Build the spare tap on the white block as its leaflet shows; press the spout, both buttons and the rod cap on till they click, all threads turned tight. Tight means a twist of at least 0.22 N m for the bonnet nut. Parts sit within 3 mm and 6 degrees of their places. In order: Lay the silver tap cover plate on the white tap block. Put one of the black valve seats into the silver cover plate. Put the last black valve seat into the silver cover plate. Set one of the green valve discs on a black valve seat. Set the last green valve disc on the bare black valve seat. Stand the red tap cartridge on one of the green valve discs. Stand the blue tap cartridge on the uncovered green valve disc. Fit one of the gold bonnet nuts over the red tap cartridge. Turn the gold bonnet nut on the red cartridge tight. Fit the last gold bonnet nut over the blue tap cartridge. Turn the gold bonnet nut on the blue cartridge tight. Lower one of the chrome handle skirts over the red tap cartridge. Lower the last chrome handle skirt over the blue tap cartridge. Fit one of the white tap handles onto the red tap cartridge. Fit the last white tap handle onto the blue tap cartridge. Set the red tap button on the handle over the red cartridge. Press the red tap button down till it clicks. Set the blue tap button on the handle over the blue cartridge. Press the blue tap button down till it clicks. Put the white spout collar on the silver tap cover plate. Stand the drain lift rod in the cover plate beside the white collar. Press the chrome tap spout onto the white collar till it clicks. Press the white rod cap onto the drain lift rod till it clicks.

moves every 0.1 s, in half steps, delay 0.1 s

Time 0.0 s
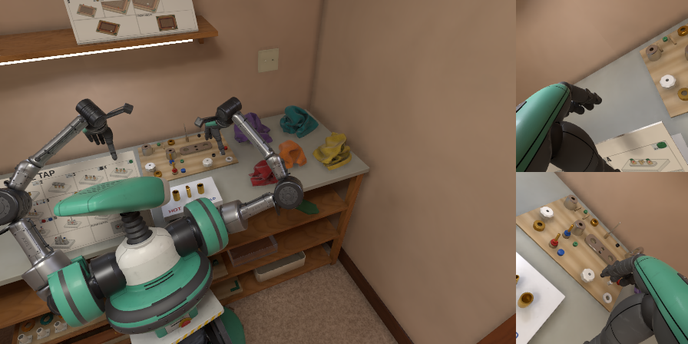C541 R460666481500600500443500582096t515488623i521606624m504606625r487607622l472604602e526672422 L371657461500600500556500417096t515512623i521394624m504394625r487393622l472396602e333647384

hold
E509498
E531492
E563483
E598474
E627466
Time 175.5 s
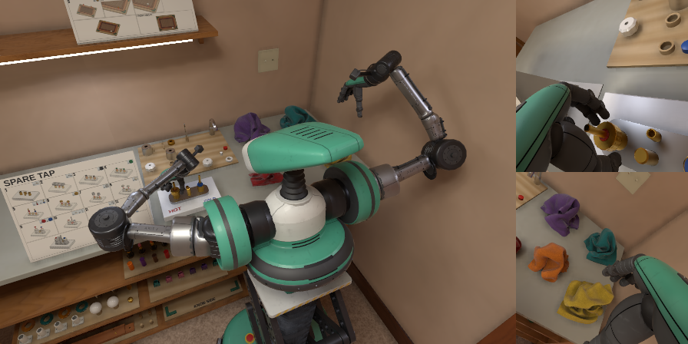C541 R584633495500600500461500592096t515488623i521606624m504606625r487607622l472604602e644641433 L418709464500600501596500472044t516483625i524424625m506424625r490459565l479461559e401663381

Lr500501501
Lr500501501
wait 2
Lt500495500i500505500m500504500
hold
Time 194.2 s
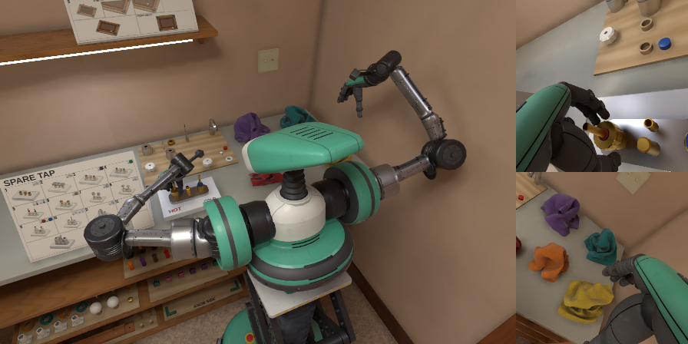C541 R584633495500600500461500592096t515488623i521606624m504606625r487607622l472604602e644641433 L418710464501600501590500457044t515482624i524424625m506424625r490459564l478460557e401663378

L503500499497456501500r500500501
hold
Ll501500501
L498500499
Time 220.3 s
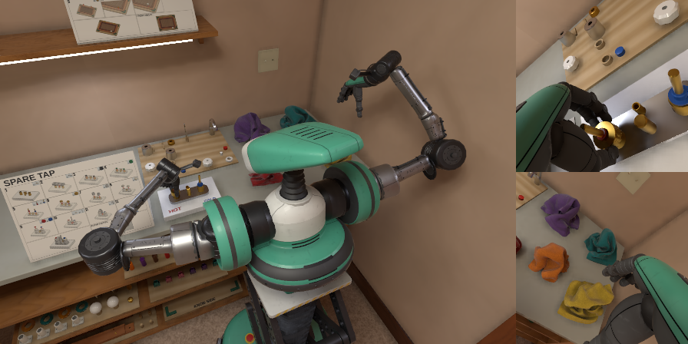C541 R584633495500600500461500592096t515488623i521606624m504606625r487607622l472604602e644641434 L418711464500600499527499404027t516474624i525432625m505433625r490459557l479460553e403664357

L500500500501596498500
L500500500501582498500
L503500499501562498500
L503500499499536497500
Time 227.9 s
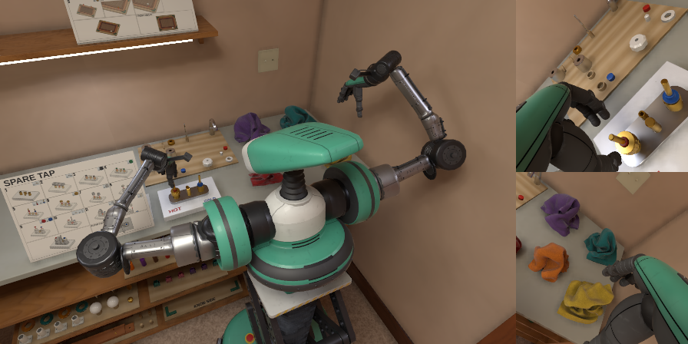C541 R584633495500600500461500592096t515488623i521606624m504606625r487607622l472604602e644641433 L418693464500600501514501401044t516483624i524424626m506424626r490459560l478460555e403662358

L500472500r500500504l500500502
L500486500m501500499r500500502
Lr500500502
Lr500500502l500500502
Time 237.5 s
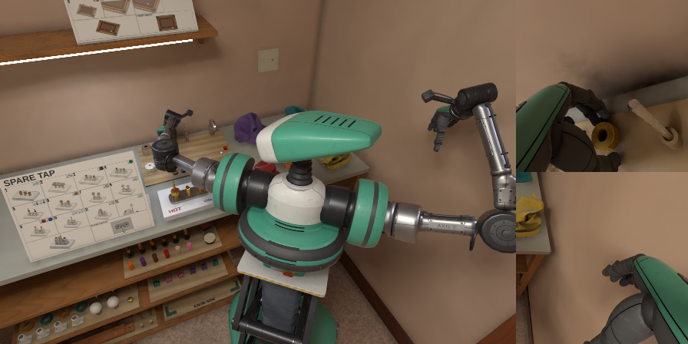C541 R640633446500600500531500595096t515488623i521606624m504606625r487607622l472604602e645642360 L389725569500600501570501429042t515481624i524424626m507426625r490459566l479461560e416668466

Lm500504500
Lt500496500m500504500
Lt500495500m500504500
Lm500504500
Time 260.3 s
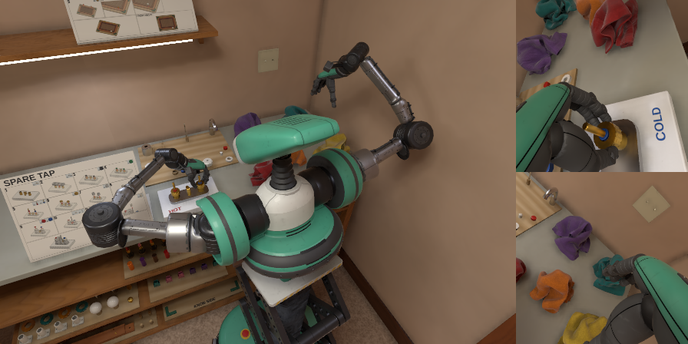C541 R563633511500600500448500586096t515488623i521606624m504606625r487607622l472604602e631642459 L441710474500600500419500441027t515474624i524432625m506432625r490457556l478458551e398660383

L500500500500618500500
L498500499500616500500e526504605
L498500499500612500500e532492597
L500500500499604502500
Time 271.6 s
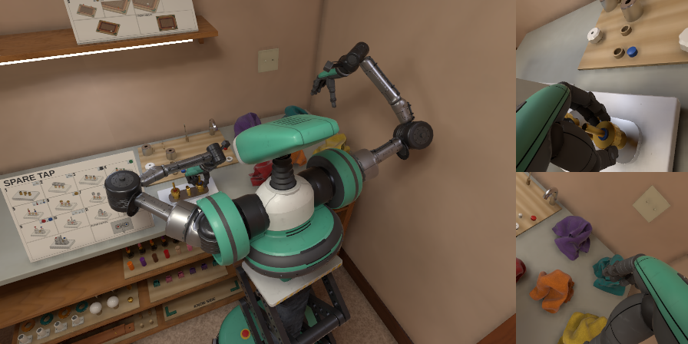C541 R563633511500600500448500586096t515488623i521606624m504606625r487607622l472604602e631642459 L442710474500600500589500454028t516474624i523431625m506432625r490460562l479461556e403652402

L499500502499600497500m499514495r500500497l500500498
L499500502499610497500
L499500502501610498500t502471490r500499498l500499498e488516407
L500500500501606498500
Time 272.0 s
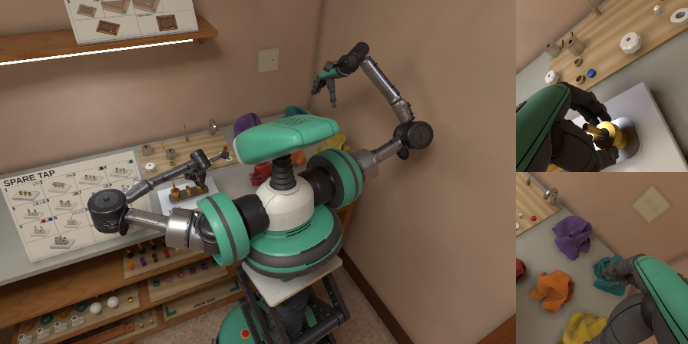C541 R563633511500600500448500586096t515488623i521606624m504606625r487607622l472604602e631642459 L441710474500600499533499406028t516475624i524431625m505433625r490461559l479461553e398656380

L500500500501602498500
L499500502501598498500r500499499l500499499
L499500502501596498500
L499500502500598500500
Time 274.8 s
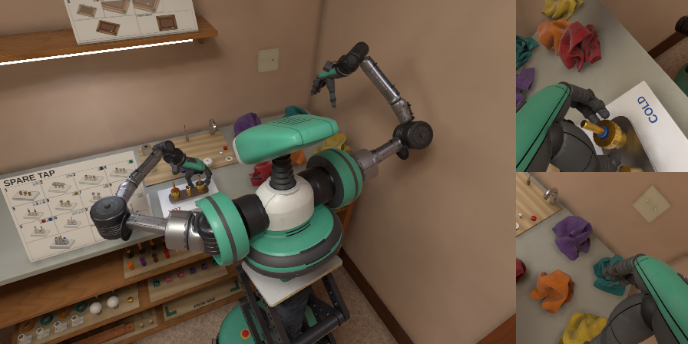C541 R563633511500600500448500586096t515488623i521606624m504606625r487607622l472604602e630642459 L441711474499600499413498450044t515482624i524422625m506425626r490460559l478460553e398661384

L503500499503398499500
L503500499503404499500
L503498499502404501500r500500502
L503498499500404500500
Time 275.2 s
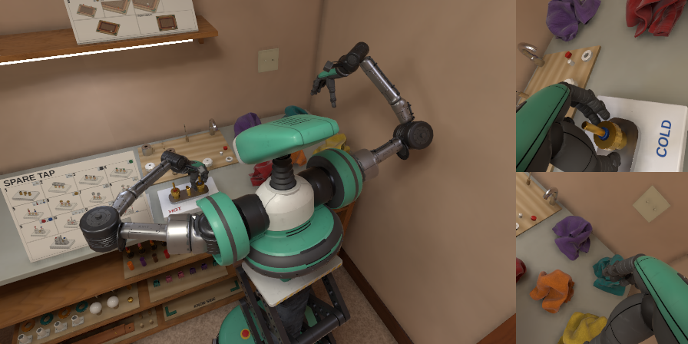C541 R563633511500600500448500586096t515488623i521606624m504606625r487607622l472604602e631642459 L441711474500600500475500403043t515482624i524424625m507424626r490459564l479461559e398658374

L502498501500398500500r500501501
L502498501499388502500r500501501e504478576
L502498501501384503500
L501498503501386503500
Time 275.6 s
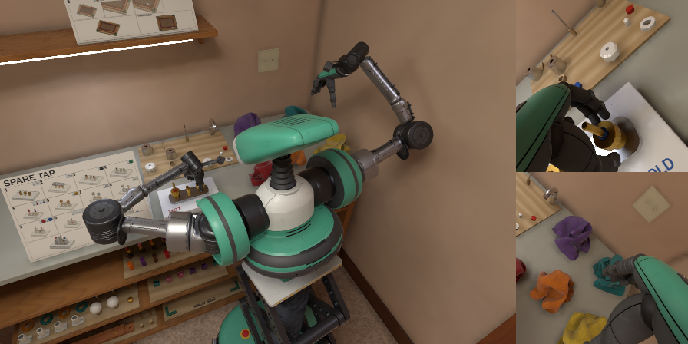C541 R563633511500600500448500586096t515488623i521606624m504606625r487607622l472604602e631642459 L442710474501600500547499412043t515482624i524424625m507424626r490460566l479460559e399655387

L500500500499398502500e529486606
L501500498497416501500
L501498498496444503500
L501500498497472501500
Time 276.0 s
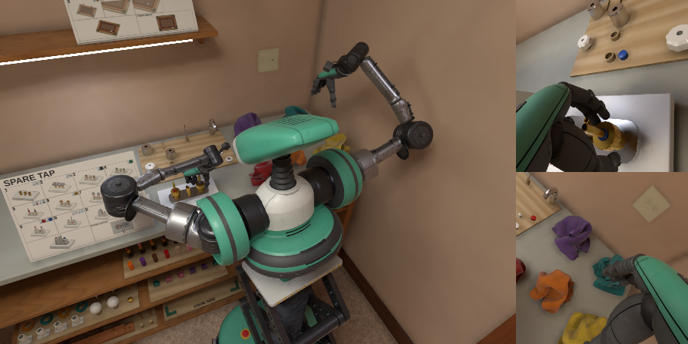C541 R563634512500600500448500586096t515488623i521606624m504606625r487607622l472604602e630642459 L442710474501600501591500458043t515482624i524424625m507424626r490460566l479460559e404654404

L501500498
hold
hold
Lt500495500i500505500m500506500
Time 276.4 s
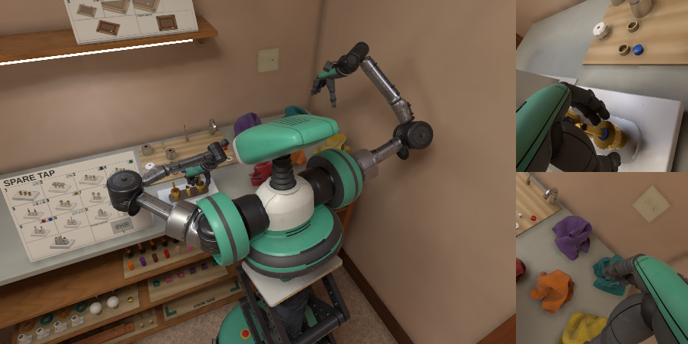C541 R563633511500600500448500586096t515488623i521606624m504606625r487607622l472604602e630642459 L442710474500600500594500465043t515482624i524424625m507424626r490460566l479460559e404654405

hold
Li500505500m500506500
Lt500496500i500505500m500501499
Lt500496500i500505500
Li499500500
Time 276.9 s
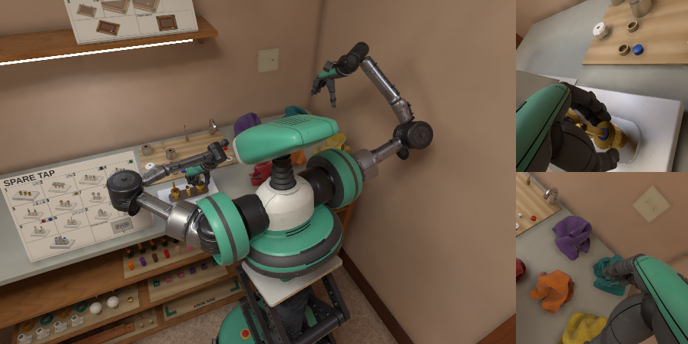C541 R563633511500600500448500586096t515488623i521606624m504606625r487607622l472604602e630642459 L442710474500600500594500465032t515476624i524430626m507429625r490460566l479460559e404654405

Lt500497499i499503499m500503499
Lt501486497i499509498m499508498r500500498l500500498
Lt502476492i498515496m499513496r500500497
Lt502472490i498516495m499514495l500500497
L501498498500512500500t502472490i498516495m500514495r500500497
L500498500500530500500t502476492i498515496m500512496r500500497l501499498
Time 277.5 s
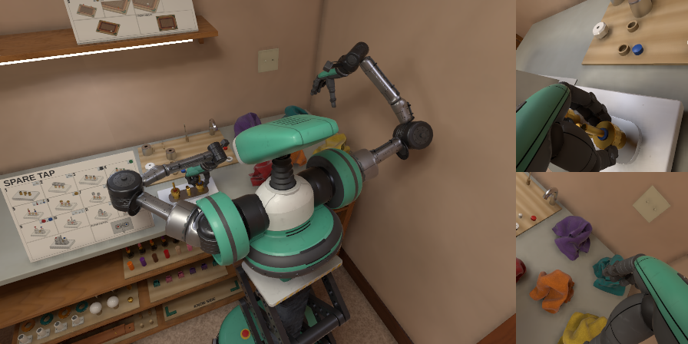C541 R563633511500600500448500586096t515488623i521606624m504606625r487607622l472604602e630642459 L442711474500600500593500464027t515474624i524432625m505431625r490460563l479460557e404654405

L498498499500554500500t501482495i498512497m500510497l501499498
L498500499500576500500r500500497l501499498e477500426
L498500499500594500500m500509497l500500498
L498500499499608497500t501477493i498513497m500510497r500499497l500500498
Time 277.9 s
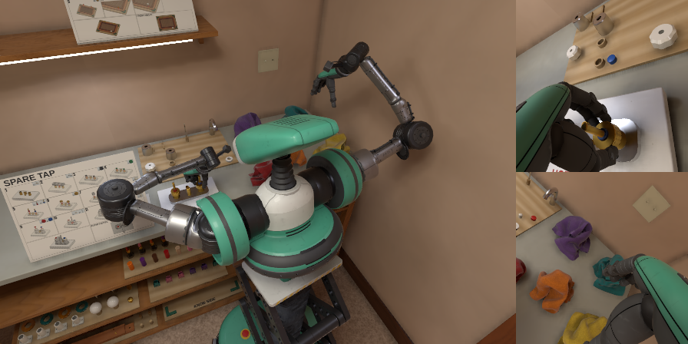C541 R563633511500600500448500586096t515488623i521606624m504606625r487607622l472604602e631642459 L442710474499600499564500423028t516475624i524432625m505432625r490460560l479459554e400654391

L498500499499612497500t501474491i498514496m500511496l500500498
L498500499501608498500t502472490i498516495m500513495r500499498l500499498
L498500499501604498500t501472490e499506448
L498500499499600497500r499499499
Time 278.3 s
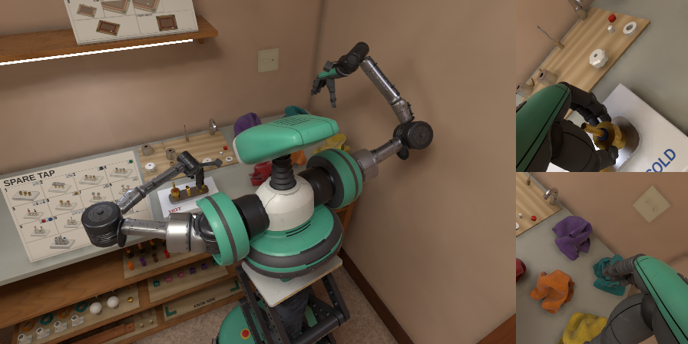C541 R563633511500600500448500586096t515488623i521606624m504606625r487607622l472604602e631642459 L441710474499600499503499400027t516474624i524432625m505432625r491459557l479459552e398658378

L499500502499598497500l500499499
L497500501499598497500
L497500501499600497500r500499499
L497500501499606497500
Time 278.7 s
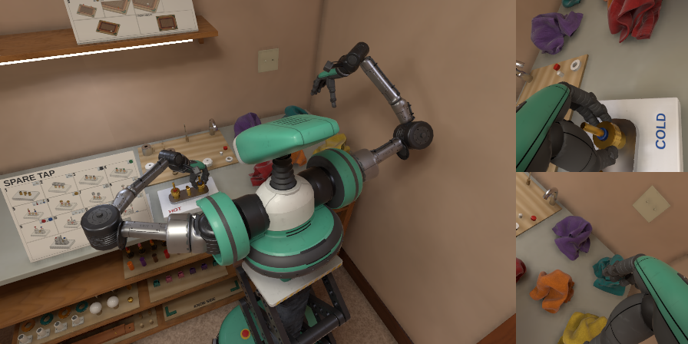C541 R563633511500600500448500586096t515488623i521606624m504606625r487607622l472604602e631642459 L441711474499600499432499426027t515474624i524432625m505432624r490458556l478458551e398660378

L499500502499612497500e507512580
L499500502499616497500
L499498502498618499500
L499498502498614499500e529504602
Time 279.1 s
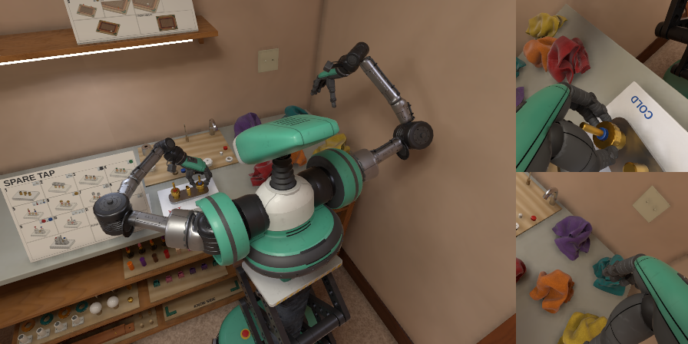C541 R563633511500600500448500586096t515488623i521606624m504606625r487607622l472604602e631642459 L441711474499600500400499496027t515474624i524432625m505432625r490458556l478458551e400663395

L499498502498608499500
L499498502498596499500
L499498502498580499500e531494563
L499498502497554501500
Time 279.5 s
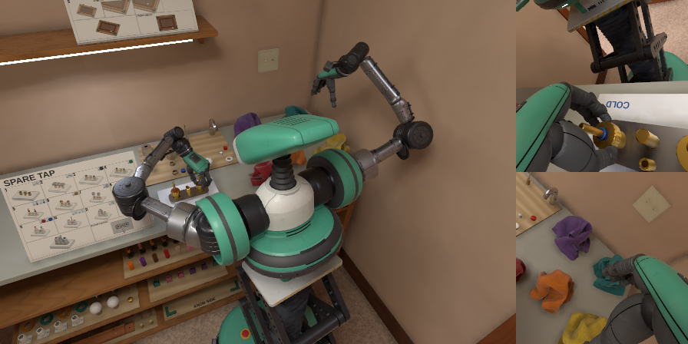C541 R563633511500600500448500586096t515488623i521606624m504606625r487607622l472604602e630642459 L441711474500600500419500559027t515474624i524432625m505432625r490457556l478458551e406663411

L500498500499526502500
hold
hold
Lt500480494i498512497m501509497
Lr500499500
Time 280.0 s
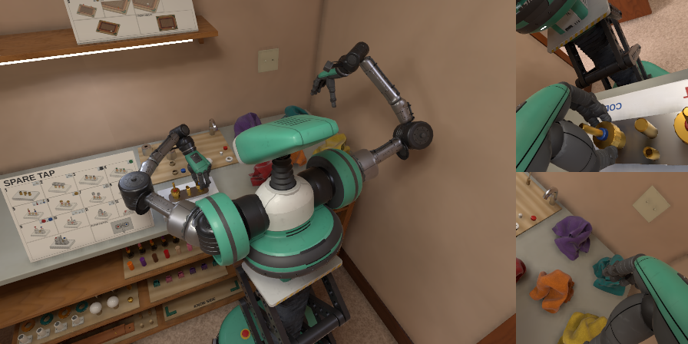C541 R563633511500600500448500586096t515488623i521606624m504606625r487607622l472604602e630642459 L441711474500600500427500568027t515474624i524432625m505432625r490457556l478458551e408662413

L499498502500496500500t500489498i499506499m500505499
L500498500500488500500t501500500i500501500m499501500r500501500
L498498499500472500500t500501500i500499500m499500500r500501500
L500500500500452500500t501501500m500499500
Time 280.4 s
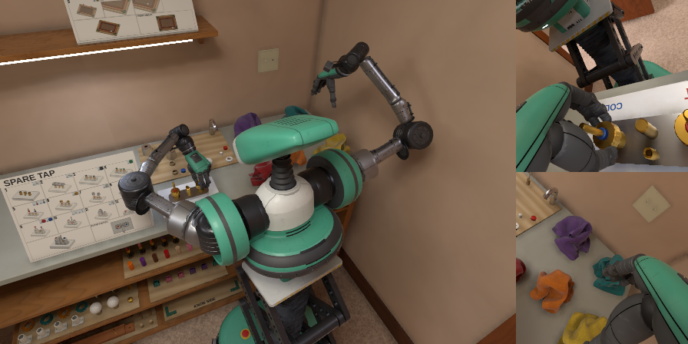C541 R563633511500600500448500586096t515488623i521606624m504606625r487607622l472604602e630642459 L441711474500600500423500564030t514475624i524431626m505430625r490458556l478458551e407662412

L500500500500424500500t501501499i500498499m500498499e472500444
L500500500502400501500t501502499i500498499m500498499
L499498497502384501500t501507500i499494500m500494500r500500503l500502503
L499500497500376500500i499493500r500501504l500501503e471492394
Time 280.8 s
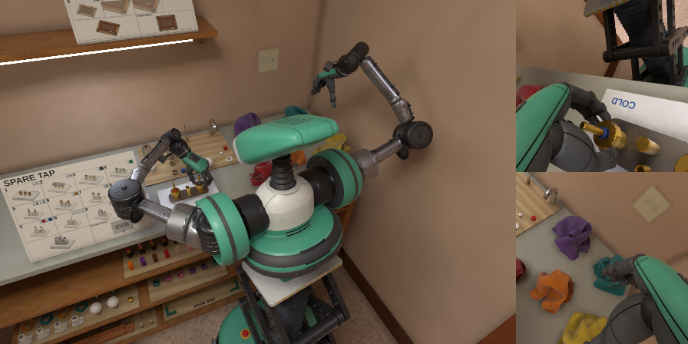C541 R563633512500600500448500586096t515488623i521606624m504606625r487607622l472604602e630642459 L441711474499600500401499512034t515477623i524428625m505428625r490458556l478458551e401663397

L501500498500376500500t500504501i499496501m501497501r500503505l501502506
L501498498502382501500i500499500r500501506l500501503
L503498499503388499500i500501500
L503498499503396499500r500499503l500500502e499484444
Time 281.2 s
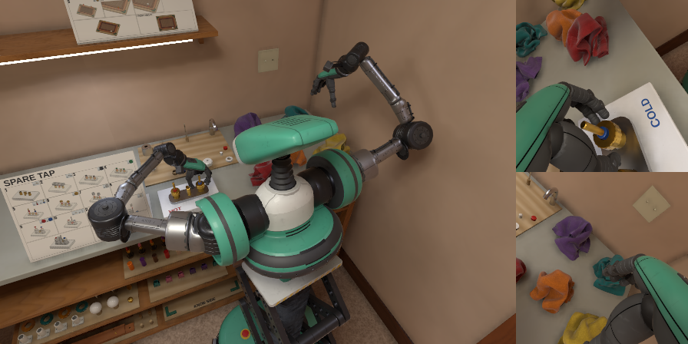C541 R563633511500600500448500586096t515488623i521606624m504606625r487607622l472604602e630642459 L441711474499600499425498434044t515482624i523423626m506424626r490460563l478460556e398660379

L503500499502402501500i500501500r500500502
L501500498502404501500r500500502
L500500500502404501500l500500502
L500498500502400501500
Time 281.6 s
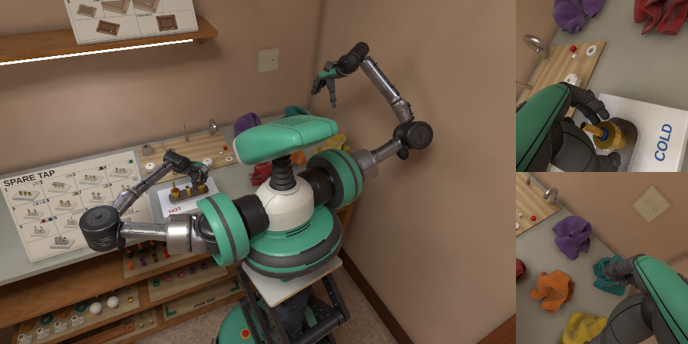C541 R563633511500600500448500586096t515488623i521606624m504606625r487607622l472604602e630642459 L441711474500600499484499401043t515482624i523424625m506424626r490460566l478460558e398658375

L502498501501394503500
L502498501499386502500l501501501
L501500503500386500500e520478608
L502500501501390503500
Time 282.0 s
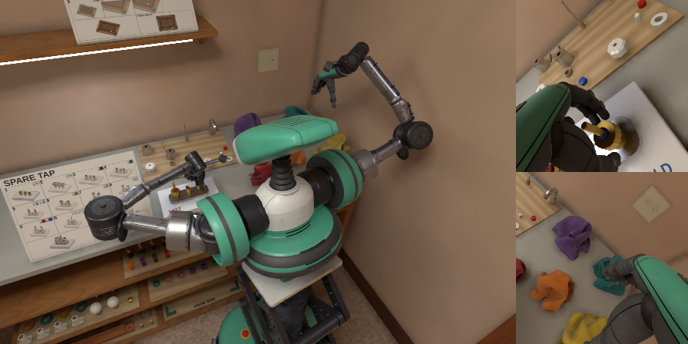C541 R563633511500600500448500586096t515488623i521606624m504606625r487607622l472604602e630642459 L442711474501600500555499416043t515482624i523424625m506424626r490459566l479461560e399655390

L500498500500406504500
L501500498499428502500
L500498500497458501500
L501500498
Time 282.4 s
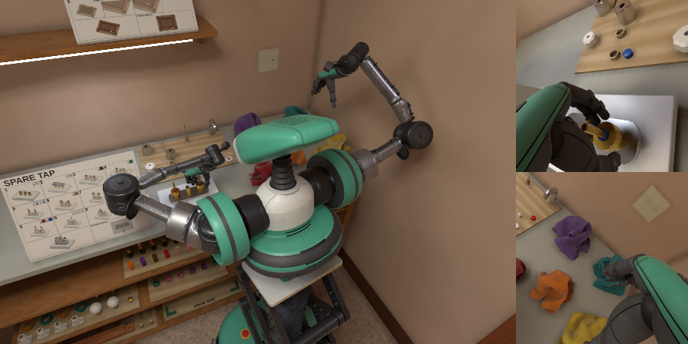C541 R563634511500600500448500586096t515488623i521606624m504606625r487607622l472604602e630642459 L442710474500600501592501461043t515482624i523424625m506424626r490460566l479461560e404654404

hold
hold
Lt500497500i500503500m500503500
Lt500495500i500505500m500506500
Lt500495500i500505500
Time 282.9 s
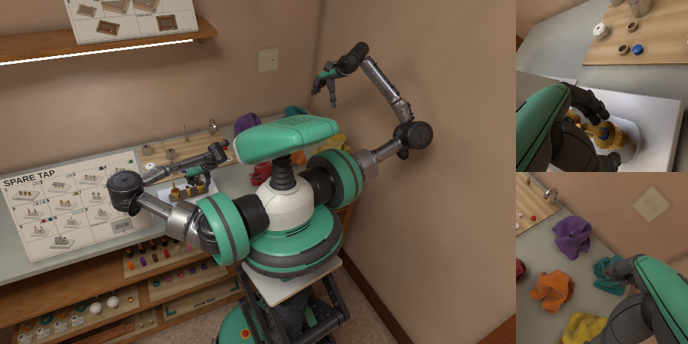C541 R563633511500600500448500586096t515488623i521606624m504606625r487607622l472604602e630642459 L442710474499600500593500464041t515481625i523426625m506425626r490460566l479461560e404654405

Lt500495500i500505500m500506500
Lt500496500i500505500m500506500
Lt500496500i500501500m500501500
Lt500494498i500503499m500503498
Lt501483495i499508497m500508496r500500497l500500498
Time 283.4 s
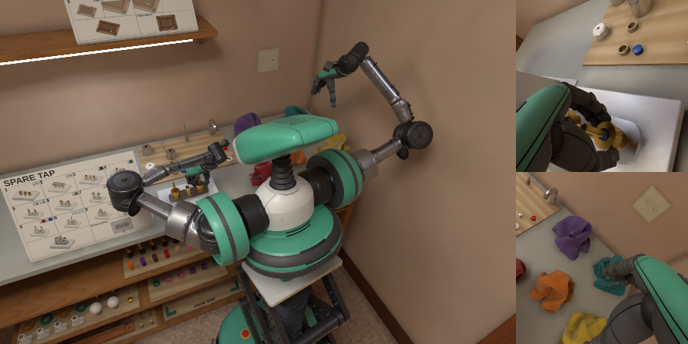C541 R563633511500600500448500586096t515488623i521606624m504606625r487607622l472604602e630642459 L442711474499600500593500464030t515475624i524430625m506431625r490460566l479461560e404654405

Lt502473491i498514496m499514494
Lt503472490i498515496m499515494l501500497
L500498500500502500500r500500497l501499497
L500498500500520500500
L498498499500540500500r500500497l500500498
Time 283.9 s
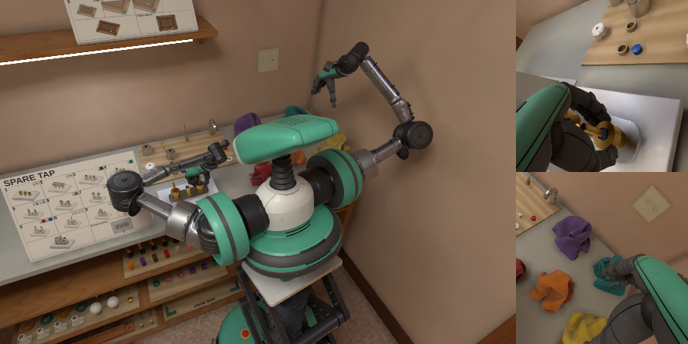C541 R563633511500600500448500586096t515488623i521606624m504606625r487607622l472604602e630642459 L442711474499600499593500463028t515474624i523431625m506431625r490460562l479461556e404654405

L498498499501566498500m500514495r500500497l500500498e478498433
L499500502501586498500t502476493i499513497m500512496l500500498
L499500502501602498500t501480494i499511497m500510497r500499497l500499498
L499500502500610500500t500481494m500509497l500499498e482516397
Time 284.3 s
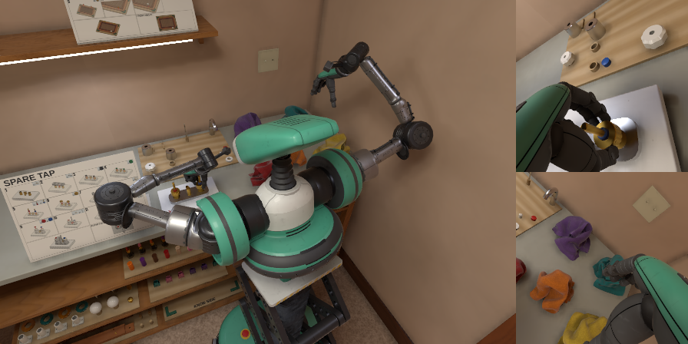C541 R563633511500600500448500586096t515488623i521606624m504606625r487607622l472604602e630642459 L441711474500600500556500417028t516475624i523431625m506432625r491460559l479460553e399656388

L500500500500610500500t501477493i499512497m500510496r499499498l500499498
L502500501501606498500t501474491i499514496m500512495r499499498
L500500500499602497500t501472490m500513495l500499499
L500500500501600498500i498514496r500499499l500499499
